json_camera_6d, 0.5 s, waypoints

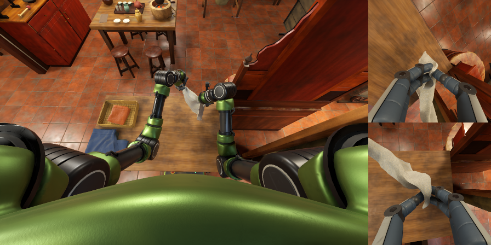R 134 -126 758, 13 2 99, 99 -6 -13, 0, tips 0 -14 145, 12 1 147, -12 3 146. L -10 -239 809, 17 12 98, 66 -75 -2, 0, tips 0 13 143, 12 -1 146, -12 -2 146. Base. Head 0 66. Camera 1810, 0 -41 -91
{"right": {"position": [0.134, -0.126, 0.758], "rotation": [-0.053, -0.998, 0.031, 0.990, -0.057, -0.131], "gripper": 0.000, "thumb": [0.000, -0.014, 0.145], "index": [0.012, 0.001, 0.147], "middle": [-0.012, 0.003, 0.146]}, "left": {"position": [-0.010, -0.239, 0.809], "rotation": [-0.731, -0.652, 0.202, 0.662, -0.749, -0.025], "gripper": 0.000, "thumb": [0.000, 0.013, 0.143], "index": [0.012, -0.001, 0.146], "middle": [-0.012, -0.002, 0.146]}, "base": [0.000, 0.000, 0.000], "head": [0.000, 1.149]}

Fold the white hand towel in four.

{"right": {"position": [0.134, -0.126, 0.757], "rotation": [-0.057, -0.998, 0.038, 0.990, -0.061, -0.125], "gripper": 0.000, "thumb": [0.000, 0.020, 0.125], "index": [0.012, -0.026, 0.130], "middle": [-0.012, -0.021, 0.131]}, "left": {"position": [-0.009, -0.240, 0.808], "rotation": [-0.727, -0.656, 0.203, 0.666, -0.746, -0.022], "gripper": 0.000, "thumb": [0.000, -0.014, 0.127], "index": [0.012, 0.022, 0.131], "middle": [-0.012, 0.021, 0.131]}, "base": [0.000, 0.000, 0.000], "head": [0.002, 1.149]}
